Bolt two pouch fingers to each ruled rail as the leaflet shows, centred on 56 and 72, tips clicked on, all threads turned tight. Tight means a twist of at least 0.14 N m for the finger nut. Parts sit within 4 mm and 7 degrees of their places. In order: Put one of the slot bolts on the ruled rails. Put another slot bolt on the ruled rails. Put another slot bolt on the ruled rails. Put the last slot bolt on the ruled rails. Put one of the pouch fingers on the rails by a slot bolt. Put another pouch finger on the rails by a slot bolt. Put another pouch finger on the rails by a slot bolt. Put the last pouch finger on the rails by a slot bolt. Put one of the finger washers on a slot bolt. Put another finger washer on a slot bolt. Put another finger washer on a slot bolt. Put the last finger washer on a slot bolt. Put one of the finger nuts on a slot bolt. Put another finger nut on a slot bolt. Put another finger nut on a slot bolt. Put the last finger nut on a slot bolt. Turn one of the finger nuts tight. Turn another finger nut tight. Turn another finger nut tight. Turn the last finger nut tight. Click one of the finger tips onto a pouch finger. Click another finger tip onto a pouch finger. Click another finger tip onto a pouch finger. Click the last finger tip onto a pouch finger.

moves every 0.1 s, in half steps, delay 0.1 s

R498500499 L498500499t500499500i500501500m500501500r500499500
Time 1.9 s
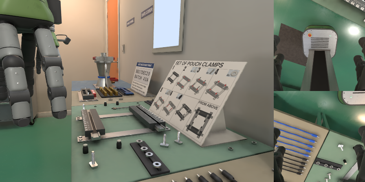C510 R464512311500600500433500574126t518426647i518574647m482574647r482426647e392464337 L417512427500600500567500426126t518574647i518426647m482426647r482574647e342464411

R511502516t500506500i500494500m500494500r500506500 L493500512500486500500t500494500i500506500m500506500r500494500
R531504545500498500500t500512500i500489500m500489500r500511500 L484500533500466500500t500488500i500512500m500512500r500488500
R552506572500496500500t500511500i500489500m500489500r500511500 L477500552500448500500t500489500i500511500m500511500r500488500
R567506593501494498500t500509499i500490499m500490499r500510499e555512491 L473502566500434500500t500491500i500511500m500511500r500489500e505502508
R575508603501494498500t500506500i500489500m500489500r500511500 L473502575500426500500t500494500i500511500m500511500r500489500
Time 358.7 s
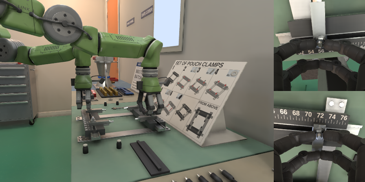C510 R514552421500600500545500410009t518488631i518513631m482507630r482495630e448477380 L446552441500600500521500402009t519513630i518488631m482494629r482506629e367491444

R493500514502596501500i501488493 L502502511500598500500i498513492
R496500511502578501500i501488493 L503502510500578500500i498513492
R497500508500548500500i501488493 L501502504500548500500i498513493
Rt501506496i501488493 Li498512493
Li498512493
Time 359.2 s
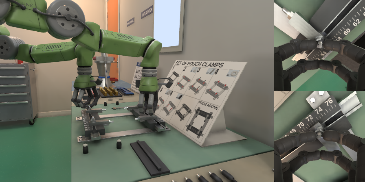C510 R514552424500600500469500405008t518489631i518512631m482507630r482495630e449472382 L447552444500600500446500416008t519513630i518489631m482494629r482506629e368489444

Li498512493
Rt500505497i501490495m500491495r500509495 Lt500495497i499511494m500508496r500492496
Rt500502499i500495498m500496498r500504498 Lt500498499i499505498m500503498r500497498
Rt500499500i500501500m500501500r500499500 Lt500501500i500499500m500499500r500501500
hold
Rt500497500i500502500m500502500r500498500 Lt500502500i500498500m500498500r500502500
Rt500497500i500503500m500502500r500498500 Lt500503500i500497500m500498499r500502499
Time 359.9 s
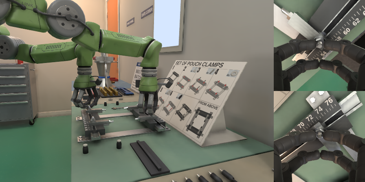C510 R514552424500600500469500405009t519488630i518513631m482508631r482494631e449472382 L447552444500600500446500416010t519514630i518488631m482493630r482507630e368489444

Rt500495500i500505500m500505500r500495500 Lt500505500i500495500m500495500r500505500
Rt500494500i500507500m500509500r500489500 Lt500505500i500493500m500490501r500510501
Rt500496500i500504500 Lt500503500i500496500
Ri500501500m500506500
Lt499500500m500497500
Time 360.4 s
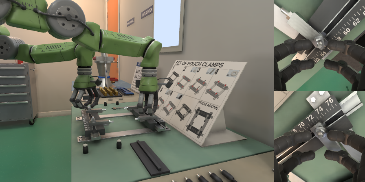C510 R514552424500600500469500405022t519481630i518520631m482517631r482484631e449472382 L447553444500600500447500415022t519519630i518481631m482484630r482517630e368489444

Rr500498500
Rr500499500 Lr500501500
Lt500499500
hold
R496500494500480500500 L495500496500482500500
R495500490500456500500 L494500492500456500500
R496500486500430500500 L494500487500430500500
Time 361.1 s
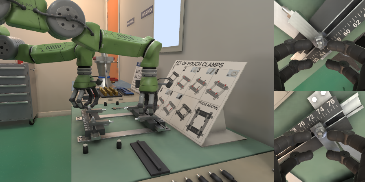C510 R514552424500600500474500403022t519481630i518519631m482519631r482482631e449473382 L446552444500600500451500413021t518518630i518481631m482482630r482519631e368489444

R497498484502410501500 L495500485500410500500
R500500483502400501500 L497500484500402500500
R502500484500398500500e508518496 L499500485500398500500e513508500
R505500485500398500500e508510501 L501502485500398500500e517514500
R507498486500398500500 L505500485500400500500
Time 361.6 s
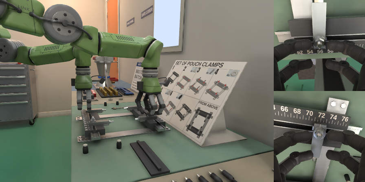C510 R514552420500600500558500419022t519481630i518519631m482519631r482482631e448476380 L446552440500600500535500406021t518518630i518481631m482482630r482519631e368491444

R510498489500398500500 L507500486500400500500
R512500491500398500500 L510498489500398500500
R511500493500396500500 L512500491500398500500
R511498498500396500500 L513500494500400500500
R513498500500398500500 L512502496500400500500
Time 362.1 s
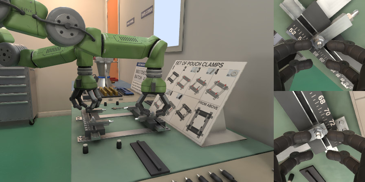C510 R518552418500600500600500498022t519481630i518519631m482519631r482482631e450478379 L449552437500600500596500471021t518518630i518481631m482482630r482519631e371496444

R511498504501398498500 L513500500500398500500
R511500506501398498500 L514500503500398500500
R508500507500398500500 L513500505500400500500
R506498508500410500500 L509500505500412500500
R502498507500428500500 L506500506500430500500
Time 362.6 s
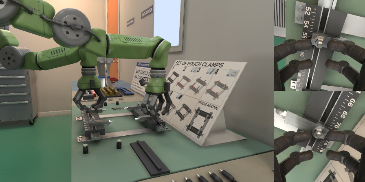C510 R522552420500600500563500578022t519481630i518519631m482519631r482482631e453478381 L453552438500600500582500557021t518518630i518481631m482482630r482519631e375499443

R499498504500456500500 L502500505500456500500
hold
hold
hold
R494500498500498500500t500505500i500495500m500495500r500505500 L497504497500502500500t500496500i500505500m500504500r500495500
R494502500500496500500 L497506497500504500500t500495500m500505500
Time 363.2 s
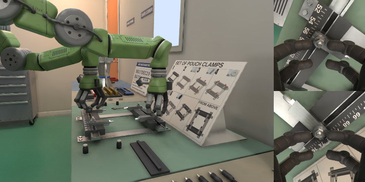C510 R522552421500600500540500592022t519481630i518519631m482519631r482482631e454478382 L454552439500600500564500577021t518518630i518481631m482482630r482519631e376500443

R494502500t500505500i500495500m500495500r500505500 Li500505500r500495500
Rt500503500i500495500m500495500r500505500 Lt500497500i500505500m500505500r500495500
Rt500503500i500495500m500495500r500505500 Lt500502500i500505500m500505500r500495500
Rt500498500i500495500m500495500r500505500 Li500500499m500505500r500495500
Ri500500499m500495500r500505500 L498500499i500500499m500505500r500495500
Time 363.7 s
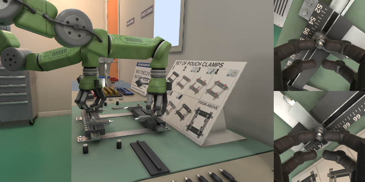C510 R522553421500600500538500592010t519487631i518513631m482512631r482488631e454478382 L454553438500600500566500575012t518514631i518486631m482487630r482512631e376500443

Rm500495500r500505500 Lm500505500r500495500
R495498496t500504498i500493496m500495497r500505497 L498498499m500505500r500495500
Lt500489495i500516491m500513491r500486491
R495498496500506500500t500505499m500496497r500504497 L498498499501502498500t500479486i500529478m500526477r500474476
R495500496500512500500t500504499i500492497m500496497r500505497 L498500499501504498500t500475482i500533470m500532467r500468466
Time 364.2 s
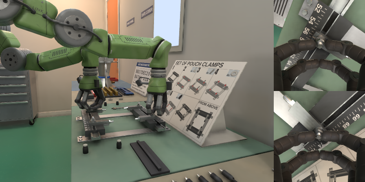C510 R522552421500600500538500592008t519487630i518511630m482506630r482494630e454478382 L454553438500600500566500575013t518516630i518486631m482494631r482506631e376500443

R494500494500514500500i500491496m500495497 L496500499500504500500i500534469r500469468
R495500496500514500500t500504498m500494497r500506497 L496500499500504500500t501476481i500535467m500532468r500468467
R495500496t500505497i500489494m500493496r500507496 L497502497500504500500i500536466
Ri500488494 Li500536465
Rt500506496i500488493m500492495r500508495 Lt502477479i500537464
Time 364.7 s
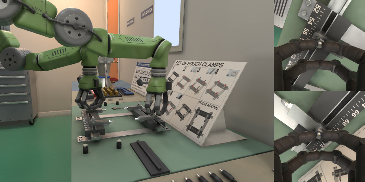C510 R522552421500600500548501588007t519488630i518511631m482506629r482494630e454478382 L454552438501600500568499573007t517511630i518488631m482495629r482505629e376500443

hold
Rt500507496i500486492m500490494r500510494
hold
Rt500508495i500485491m500489493r500511493
Rt500509495i500484490m500489493r500512493
hold
Rt500510494i500482489m500487492r500513491
hold
Rt500511493i500481488m500486491r500514490
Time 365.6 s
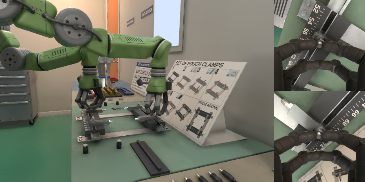C510 R522552421500600500547501588007t519488630i518511631m482505629r482495629e454478382 L454552438500600500568500573007t517510630i518488631m482495629r482505629e376500443

Ri500480487m500485490r500515490
Li499536463
Rt500512492i500479485m500484489r500516488
hold
Rt500513491i500477484m500483488r500518487
hold
Rt500514491i500476483m500482487r500519486
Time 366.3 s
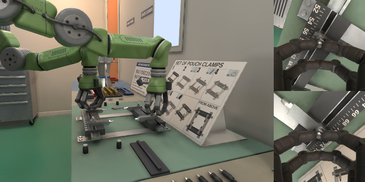C510 R522552420500600500547501588007t519488630i518511631m482505629r482495629e454478382 L454552438500600500568500573007t517510630i518488631m482495629r482505629e376500443

Rt500515490i500475482m500481486
Rr500520485 Lt502477480i499536463
Rt499515489i500474480m500480484r500521484 Li499536463
Li499536463
Rt500516488i500473479m500478483r500522483 Li499537462
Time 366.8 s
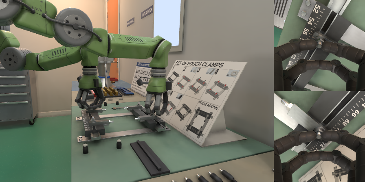C510 R522552421500600500548501588007t518488630i518511631m482505629r482495629e454478382 L454552438500600500568500573007t516510630i518488631m482495629r482505629e376500443

Lt503478480i499537462
Rt500517487i500472477m500477482r500523481 Li499537462
Li498536462
Rt499518487i500471476m500476481r500524480 Li498536462
L499504497i498536462
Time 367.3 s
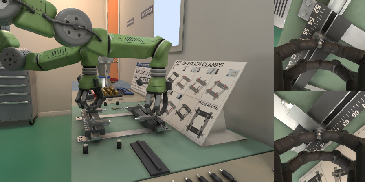C510 R521552421500600500548500588007t518488630i518511631m482505629r482495629e454478382 L454552438500600500568500573007t516510630i518488631m482495629r482505629e376500443

Rt501519486i500470475m500475479r500525479 Li498536462
R497500497501502498500i500469474r500526478 Li498536462
R496500494501510498500t502520485i500469473m500474478r500526477 L497504497500508500500i498536462
R496500494500518500500 L495504496500518500500i498536462
R494500494500526500500t500520484i500467471m500473477r500527476 L496504494500528500500i498536462
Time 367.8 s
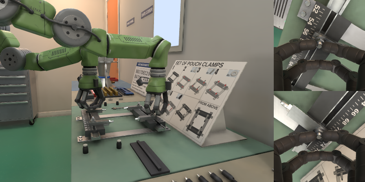C510 R521552420500600500550500586007t518488630i518511631m482505629r482495629e454478381 L454552438500600500570500572007t516510630i518488631m482495629r482505629e376500443

R492500493500534500500 L494504494500534500500i498536462
R492500493500536500500t499522483i500467470m500472475r500528474 L494504494500538500500i498536462
R493500491500536500500 L494504494500538500500i498536462
R493500491500538500500i500466468m500471474r500529473 L493504495500538500500i497536462
R492500493500538500500t499523482i500465467m500471473r500529472 L493504495498538499500i497536462
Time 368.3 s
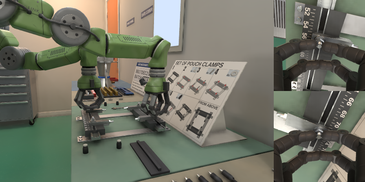C510 R521552419500600500575500566007t519488631i518512631m482505629r482495629e453478381 L452552438500600501589500546007t516510630i518488631m482495629r482505629e375499443

R490500492500536500500 L493504495500538500500i497536461
R492500493500536500500t499523481i500465466m500470472r500530471 L493504495500538500500t503478481i497536461
R492500493500532500500t501524480i500464464m500470471r500531470 L493504495500534500500i497536461
R494500494500524500500 L495502496500526500500i497536461
R494500494500514500500t501524479i500463462m500469469r500531468 L495504496500516500500i497536461
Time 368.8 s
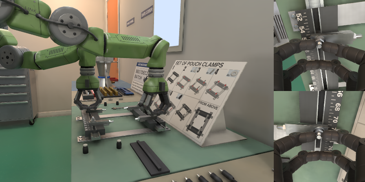C510 R519552418500600500591500540007t518488631i518512631m482505629r482495629e452478380 L451552437500600500599500517007t516510630i518488631m482495629r482505629e374498444

R495500496 L497504497i497536461
Li497536461
Li497536461
R497502497500502500500 Li497536461
R495502496500510500500 L497504497500510500500i497536461
R493502495500518500500 L494504498500520500500i496536461
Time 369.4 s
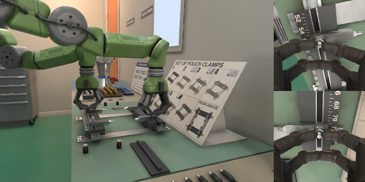C510 R519552418500600500593500537007t519489631i518512632m482505629r482495629e452477380 L451552437500600500599500512007t516510630i518488631m482495629r482505629e373498444

R493502495500526500500 L492502497500528500500i496536461
R491502495500534500500 L492504497500534500500i496536460
R491502497500538500500 L492504497498538499500i496536460
R491502497500538500500 L492502499498540499500i496536460
R491502497500538500500 L492504499500540500500i496536460
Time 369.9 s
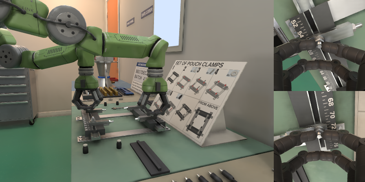C510 R518552418500600500599500513007t519489631i518512632m482505629r482495629e451477379 L450552437500600500599500488007t516510630i518488631m482495629r482505629e372497444

R491502497500538500500 L492504499502538501500i496536460e504488499
R490502499500538500500e501516503 L492504499500538500500i496536460e506488500
R490502499500538500500 L493504502499538502500i496536460
R490502499500532500500 L493502502500532500500i496536460
R492502497498526499500 L494504500500526500500i496536460
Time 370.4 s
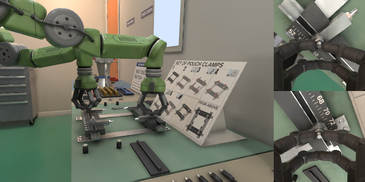C510 R517552418500600501598500480007t519489631i518512632m482505629r482495629e449479379 L449552437500600500590500456007t516510630i518488631m482495629r482505629e371495444

R492502497498516499500 L496504501500516500500i496536460
Li495536460
Li495536460
Li495536460
R495502496500502500500 L498502499500504500500i495536460
